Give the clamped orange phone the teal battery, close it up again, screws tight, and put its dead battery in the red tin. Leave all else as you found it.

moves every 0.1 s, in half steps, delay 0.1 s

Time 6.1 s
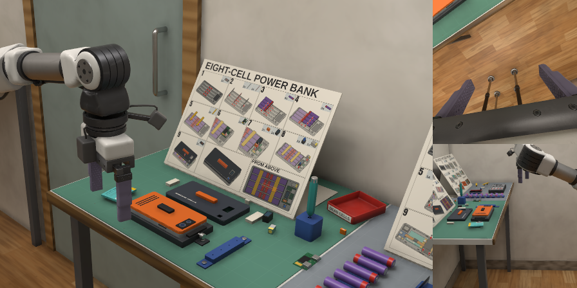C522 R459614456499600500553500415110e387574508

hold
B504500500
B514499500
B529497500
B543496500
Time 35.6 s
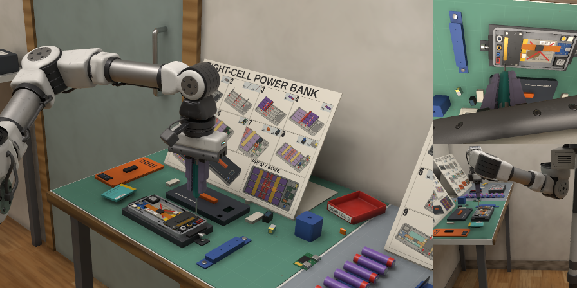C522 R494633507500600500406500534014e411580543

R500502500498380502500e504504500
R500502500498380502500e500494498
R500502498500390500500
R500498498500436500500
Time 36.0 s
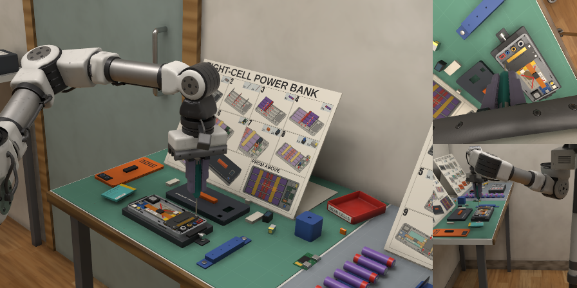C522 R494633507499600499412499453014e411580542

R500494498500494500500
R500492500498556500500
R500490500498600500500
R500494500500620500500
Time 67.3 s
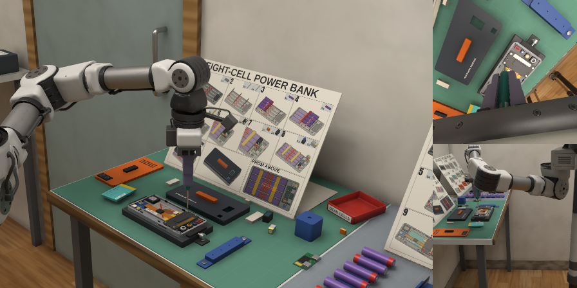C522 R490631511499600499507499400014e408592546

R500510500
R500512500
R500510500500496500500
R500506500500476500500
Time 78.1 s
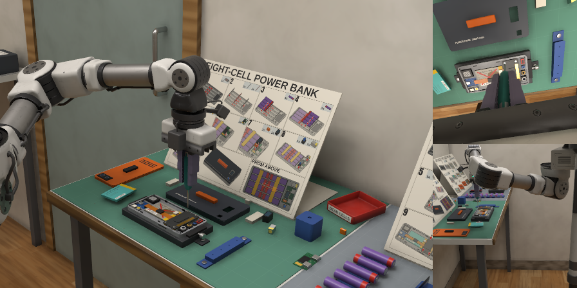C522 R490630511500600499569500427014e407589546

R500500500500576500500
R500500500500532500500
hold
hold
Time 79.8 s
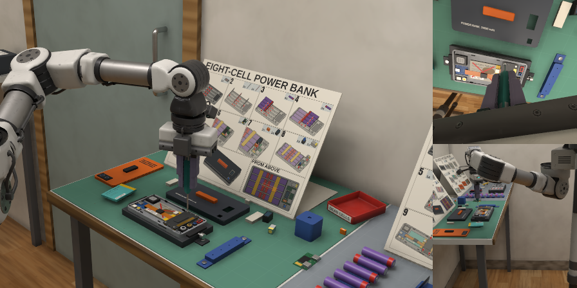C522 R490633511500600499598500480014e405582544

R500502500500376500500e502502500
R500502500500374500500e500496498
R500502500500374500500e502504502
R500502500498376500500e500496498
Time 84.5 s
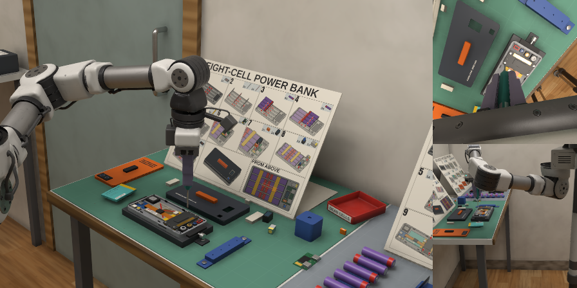C522 R490631511500600500499500400014e408591546

R500510500500494500500
R500506500500476500500
R502504500498452500500
R502502500498420500500
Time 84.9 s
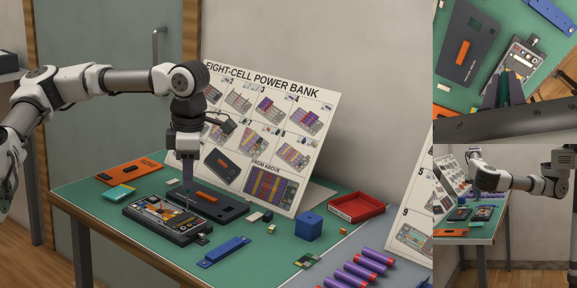C522 R490633511499600500506500400014e408591546

R500502500500396500500e488460490
R500502500500384500500
R500502500500382500500
R500502500500382500500
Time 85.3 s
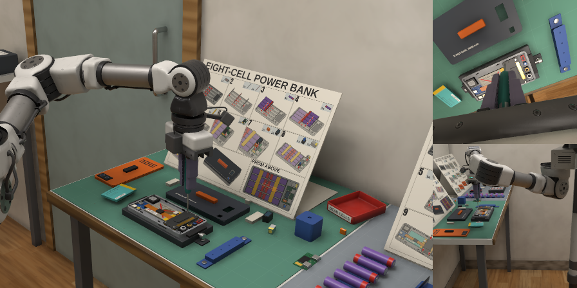C522 R490632511499600499566500425014e406585545

R500502500500382500500e496484494
R500502500500382500500e498500500
R500502500500382500500e502508502
R500502500500380500500e500500500
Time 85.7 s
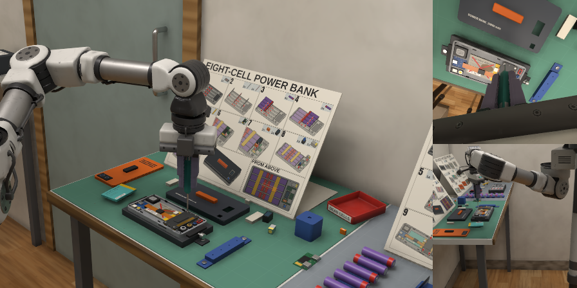C522 R490632511500600500600500497014e405580543

R500502500500380500500e502506502
R500502500498382500500e500500500
R500502500498382500500e500506502
R500502500500382500500e500500500
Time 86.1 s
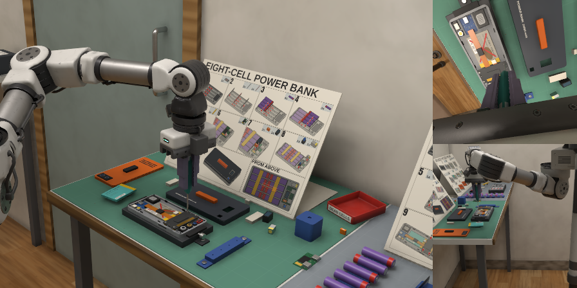C522 R490632511500600499569501572014e405580543

R500502500500382500500e502506502
R500502500500380500500
R500502500500380500500e500500500
R500502500500382500500e500496498
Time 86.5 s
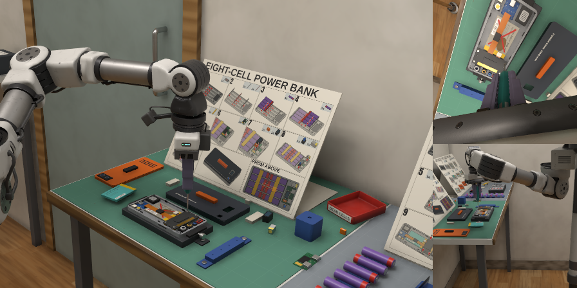C522 R490632511500600499493501600014e405580543

R500502500500382500500e502510504
R500502500500380500500e500498500
R500502500500388500500e502512504
R500502500500428500500
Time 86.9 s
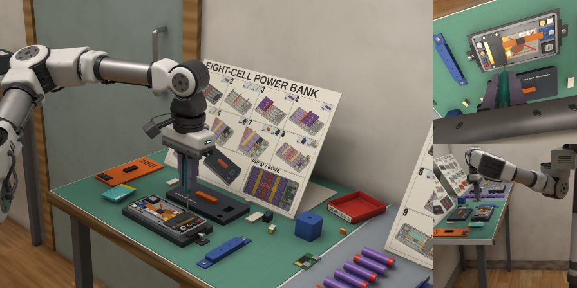C522 R490632511500600500422500562014e405580543

R500502500500470500500e504514504
hold
hold
R500500500498512500500
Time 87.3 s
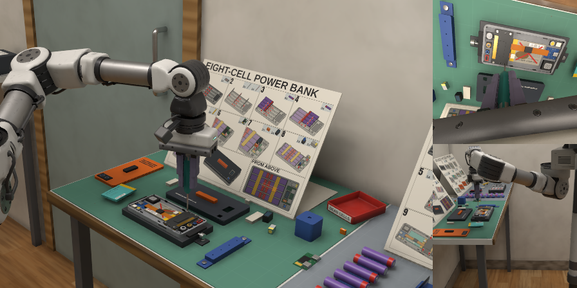C522 R490632511500600500406500533014e405581543

R500496500498520500500
R500490500500516500500
R500486498500514500500
R496488494500550500500
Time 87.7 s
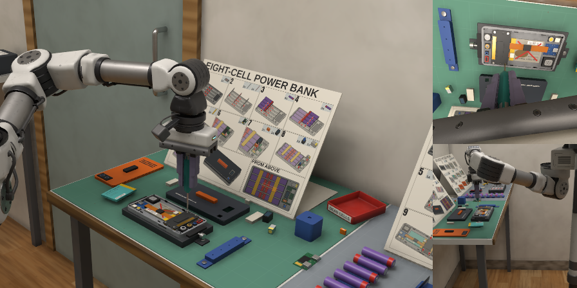C522 R490632511500600499409500542014e405582544

R490496490500596500500
R487500485500622500500
R487500485500626500500e500518506
R487500485500626500500e498512504
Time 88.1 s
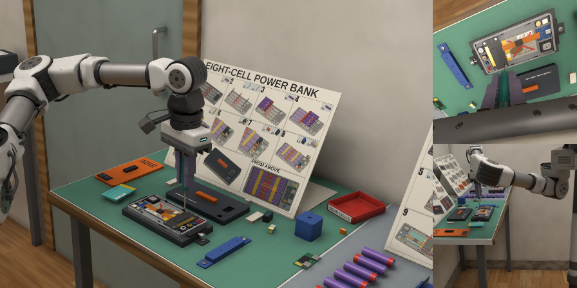C522 R488630510500600499444501583014e406587545

R487500485502626500500e494502502
R487502485500626500500e496506502
R487500485500626500500e490490498
R487500485500626500500e494504502
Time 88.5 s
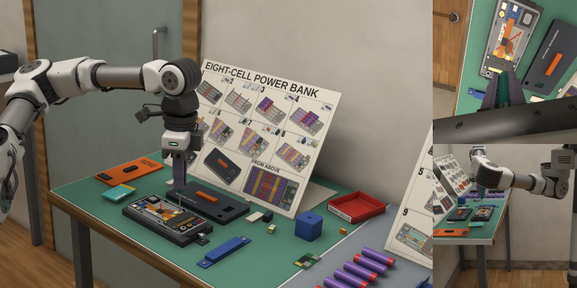C522 R485630507500600500529500596014e405588546

R487500487500626500500e492498500
R487502485500626502500e500508502
R487500487500626502500e496494498
R487500485500626500500e498502500
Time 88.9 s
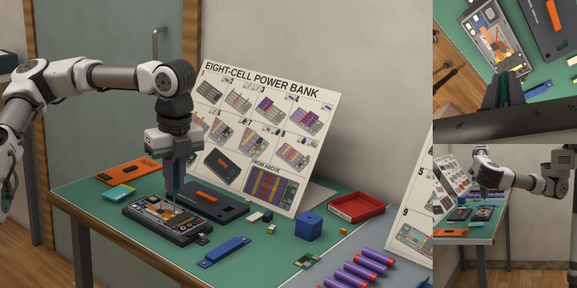C522 R483631504500600499592501539014e404588546

R487500485500626500500e490494500
R487500485500626500500e496510504
R487500485500620500500e494498500
R492500492500578500500e494496500
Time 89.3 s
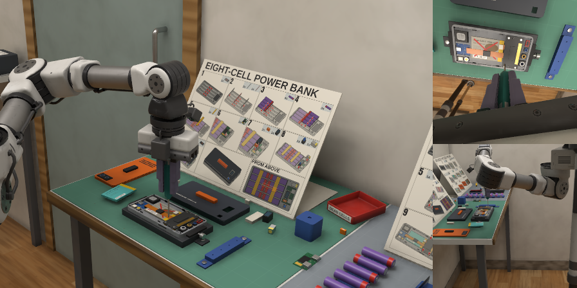C522 R480630501500600499588500453014e403589546

R496500496500532500500e496492498
hold
hold
hold
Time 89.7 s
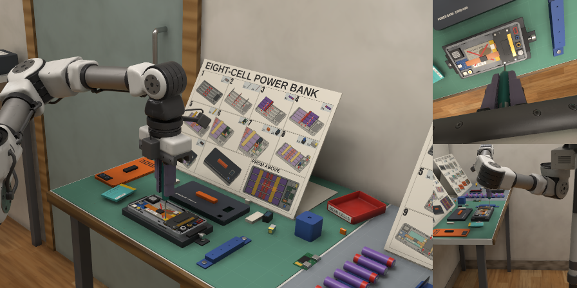C522 R479631500500600499567500426014e402588546

R500506500500502500500
R502512500500504500500
R502514500500504500500
R500510500500498500500
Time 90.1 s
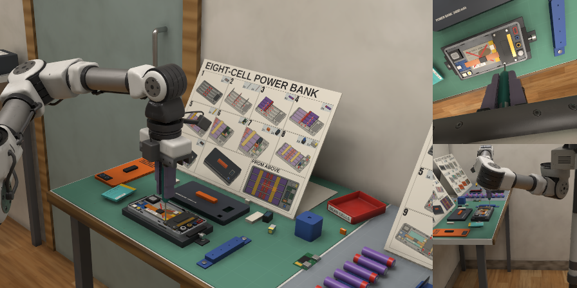C522 R479632500500600499566500425014e402589546

R500504500500478500500
R500504500500452500500
R500502500500418500500
R500502500500392500500
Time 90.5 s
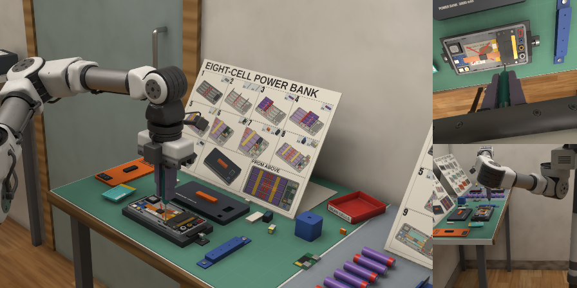C522 R479633500499600499581500441014e402587546

R500502500500378500500e489464488
R500502500500374500500e494476490
R500502500500374500500e500500500
R500502500500376500500e500498500
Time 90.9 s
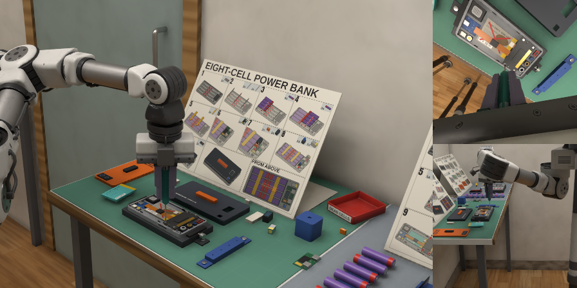C522 R479633500500600500598500521014e400580543

R500502500500376500500e500500500
R500502500500374500500e500500500
R500502500500374500500e498498500
R500502500498376500500e498504502
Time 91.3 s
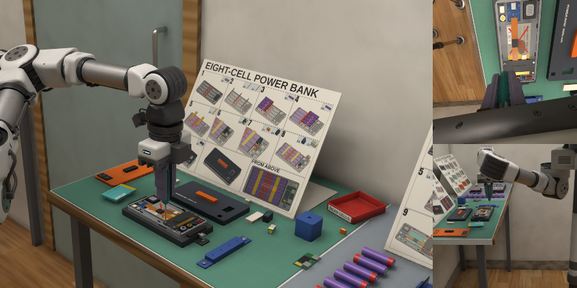C522 R479633500500600500546500589014e400580543

R500502500500376500500e496496500
R500502500500376500500e500500500
R500502500500376500500e502508504
R500502500500376500500e500504502
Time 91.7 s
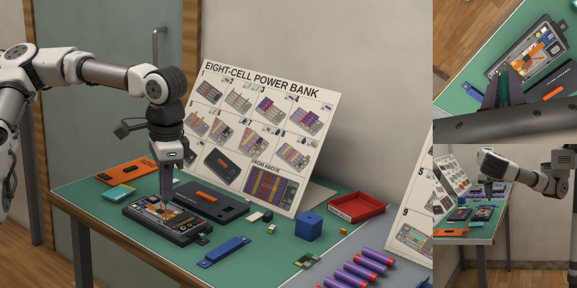C522 R479633500500600500463500593014e399579543

R500502500498374500500e502504500
R500502500500374500500e498496498
R500502500500376500500e500500500
R500502500500376500500e500502502
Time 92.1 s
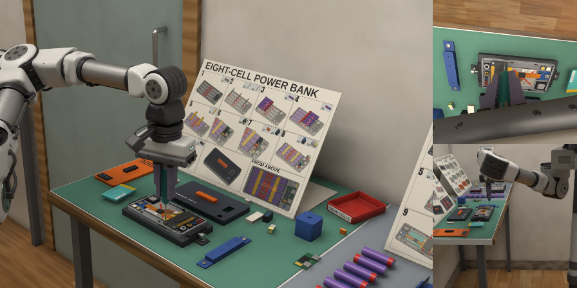C522 R479633500500600500405500531014e399580543

R500502500500376500500e498494498
R500502498500384500500
R500498498500432500500
R500494500500492500500e500502500
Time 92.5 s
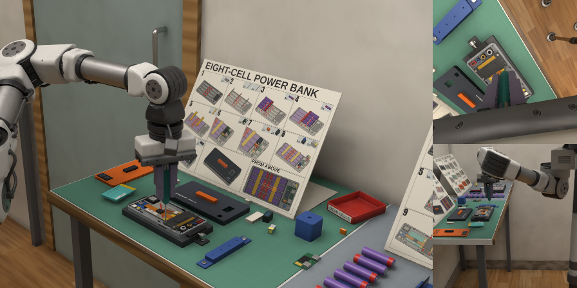C522 R479633500500600500413500451014e399577542

R500492500498558500500
R500492500498600500500
R500494500500620500500e517540515
R500498500502624500500
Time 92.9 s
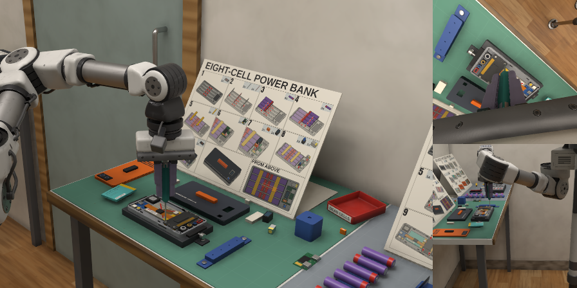C522 R479631500500600499400500494014e400582544

R500500500502624500500
R500500500500624500500e508522506
R502498500500624500500e506510502
R500498500500624500500e498496500
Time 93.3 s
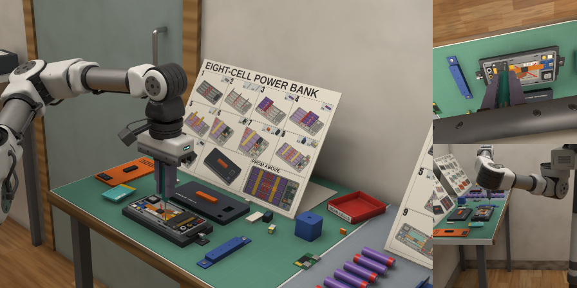C522 R479631500499600499431500572014e403589546

R500500500500624500500e498498500
R500500502500624500500e498500500
R500500500500626500500e498496498
R500498500500626500500e502502500
